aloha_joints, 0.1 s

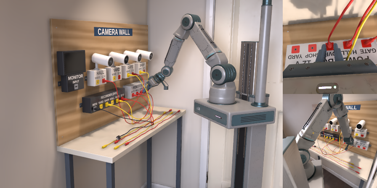R joints 70 35 4 122 -29 -26 13, 337 -511 165, 50 -55 -67, 75 67 1, 20. Torso joints 539. Base. Camera 1076 1418 542, -34 -92 -19, -94 35 0
[1.230, 0.603, 0.075, 2.131, -0.513, -0.447, 0.221, 0.18, 0.539, 0.000, 0.000, 0.000]

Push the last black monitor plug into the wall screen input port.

[1.312, 0.515, 0.103, 2.268, -0.623, -0.486, 0.240, 0.18, 0.539, 0.000, 0.000, 0.000]
